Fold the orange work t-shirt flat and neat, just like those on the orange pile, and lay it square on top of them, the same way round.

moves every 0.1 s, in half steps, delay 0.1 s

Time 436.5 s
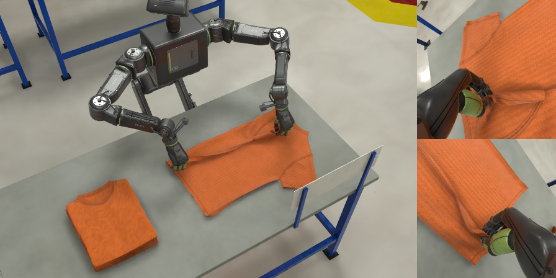C550 R463922567477595523566533432001t517543622i521560625m504558624r487556622l472557609e384855590 L580919611481595526445468577001t516458622i522442625m504442624r487447621l472445609e581848691

R496508504502504502500 L500520498
R498508504502504502500 L502516498
R498506504 L502512500502500500500
R498502504 L500506500
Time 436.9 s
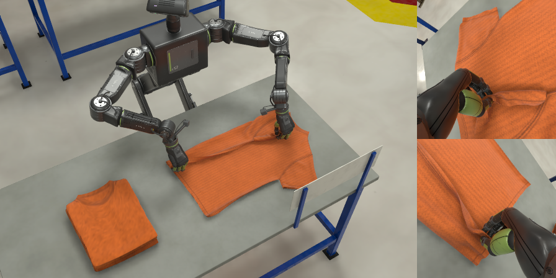C550 R463924568477594525564534431001t517543622i521560625m504558624r487556622l472557609e385856590 L581923610481594527445466576001t516458622i522442625m504442624r487447621l472445609e581850689

R498500502 L498502502
hold
hold
hold
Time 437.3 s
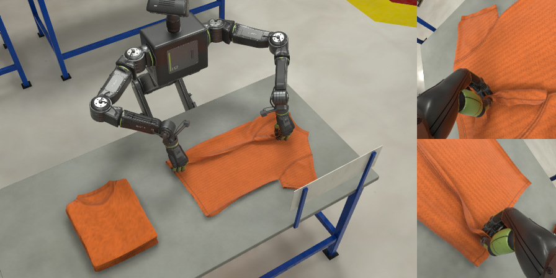C550 R463925568477594525564534431001t517543622i521560625m504558624r487556622l472557609e385856590 L581924610481594528445466576001t516458622i522442625m504442624r487447621l472445609e581850689

R502498498500502498500t501512496i499490497e506494498 L504498496498500500500t501489496i499510497m501504499
R504498494498502496500t500511496m501496499 L505498492496500498500t501491497i499509497m501503499
R505498492496502496500t500506498i499493498m501498500r500500499l500501500 L505498492t501495498i499506498m500502499r500498500l500498500
R505496492t499495500i500500499m500503500r500505500l500506500 L505498492496500498500t500504500i499498499m500497500r500493500l500493500
